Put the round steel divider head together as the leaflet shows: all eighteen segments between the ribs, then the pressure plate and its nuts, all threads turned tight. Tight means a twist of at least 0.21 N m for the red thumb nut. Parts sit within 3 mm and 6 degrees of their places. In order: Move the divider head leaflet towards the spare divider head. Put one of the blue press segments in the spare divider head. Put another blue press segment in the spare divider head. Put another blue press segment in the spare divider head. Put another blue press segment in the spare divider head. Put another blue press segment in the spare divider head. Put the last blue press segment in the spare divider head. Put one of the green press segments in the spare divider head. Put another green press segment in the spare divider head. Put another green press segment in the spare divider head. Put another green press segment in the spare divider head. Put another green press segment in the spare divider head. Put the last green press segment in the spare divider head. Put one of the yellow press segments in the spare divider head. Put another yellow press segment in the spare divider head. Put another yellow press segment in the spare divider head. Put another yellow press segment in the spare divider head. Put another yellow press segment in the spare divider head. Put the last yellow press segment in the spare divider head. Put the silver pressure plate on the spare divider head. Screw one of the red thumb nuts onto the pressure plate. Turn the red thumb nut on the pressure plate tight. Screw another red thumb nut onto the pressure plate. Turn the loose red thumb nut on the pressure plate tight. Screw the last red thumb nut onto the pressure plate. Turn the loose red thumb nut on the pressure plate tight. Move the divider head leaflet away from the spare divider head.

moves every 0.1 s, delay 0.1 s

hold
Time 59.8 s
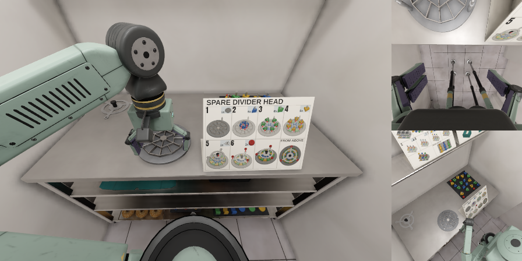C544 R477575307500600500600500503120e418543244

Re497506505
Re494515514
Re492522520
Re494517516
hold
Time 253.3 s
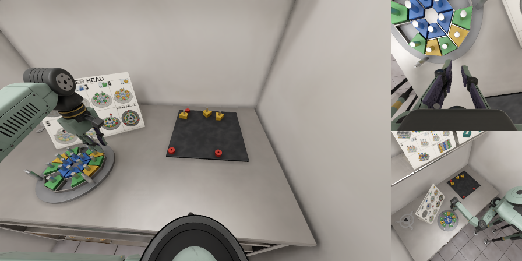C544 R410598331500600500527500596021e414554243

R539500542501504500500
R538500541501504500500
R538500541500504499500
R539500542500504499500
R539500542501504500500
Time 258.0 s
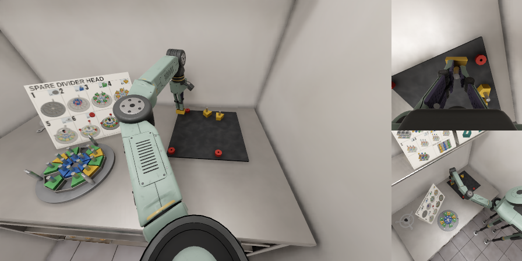C544 R477601407500600501545499589011e458557321

R461482467499491500500
R460488466499490500500
R458492465499489499500
R459495465499488499500
R457498464499487500500
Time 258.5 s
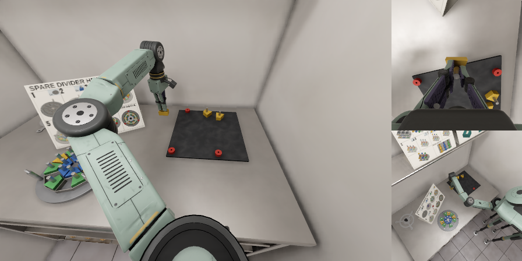C544 R456593389500600501529499596011e440551304

R457499464499487500500e474493461
R457500465499486500500
R457500465500485500500
R458500464500485500500
R457499464499485500500
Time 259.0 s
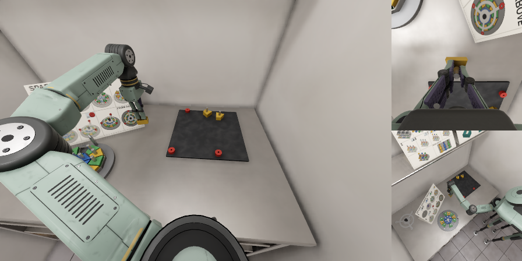C544 R431593368500600501501499600011e424548279

R458499465499485500500
R458500465499485500500
R458500465500485500500
R458500465500485500500
R457500464500485500500
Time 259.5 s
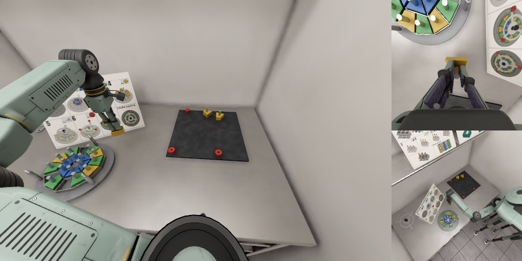C544 R411592351500600500476500597011e419548264

R458500465499486500500
R459500465499486500500
R459500465500486500500
R457500465500487500500
R458501465500488500500
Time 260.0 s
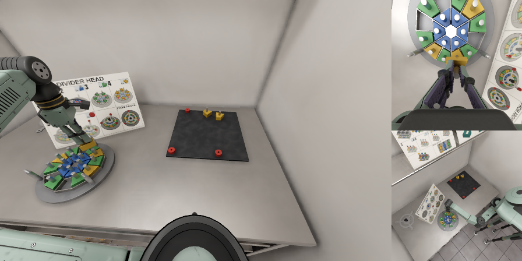C544 R389593332500600500452500588011e416548248

R458503465499489501500
R457504464500490501500
R458506465500491500500
R461510467500492500500
R472518477499495501500
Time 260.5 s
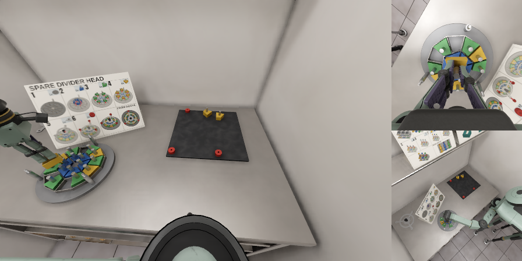C544 R367595313501600500436500577011e415551240

R485525488500498501500
R494525496
R499517499
R501509500
hold
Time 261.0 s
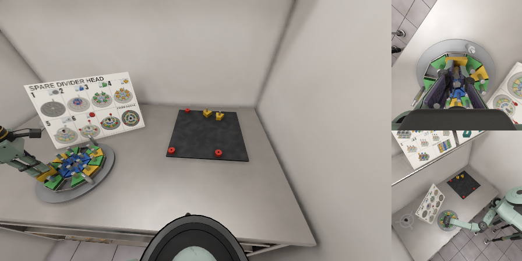C544 R361605308500600500434500575011e414556236

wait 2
R500501501
R500503500
R500505500
R500506500500501500500
R500506500
